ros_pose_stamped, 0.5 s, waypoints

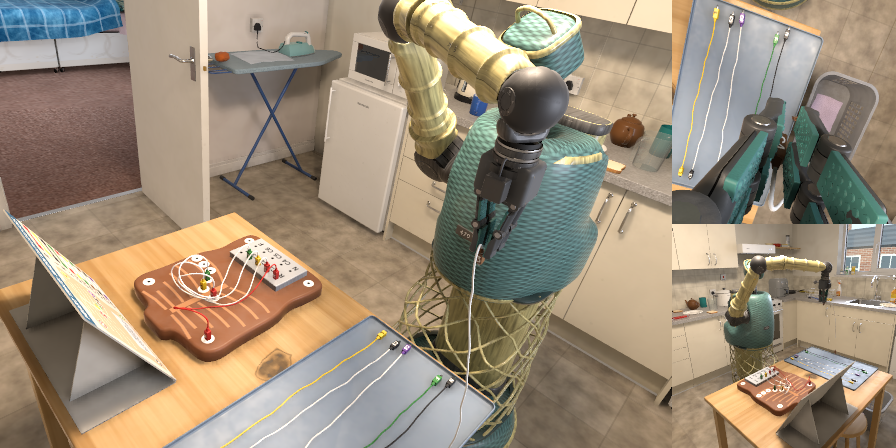R 599 247 462, -8 -1 -100, -10 99 0, 11. Base. Camera 1241 535 846, -61 -60 -51, -75 65 12
pose: {position: {x: 0.5987, y: 0.2469, z: 0.4619}, orientation: {x: 0.051, y: -0.998, z: 0.001, w: 0.040}}
gripper: {position: 0.0112}
base: {forward: 0.0000, left: 0.0000, turn_left: 0.000}

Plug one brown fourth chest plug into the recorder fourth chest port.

pose: {position: {x: 0.6099, y: 0.2480, z: 0.4727}, orientation: {x: 0.051, y: -0.998, z: -0.001, w: 0.020}}
gripper: {position: 0.0004}
base: {forward: 0.0003, left: 0.0000, turn_left: 0.000}
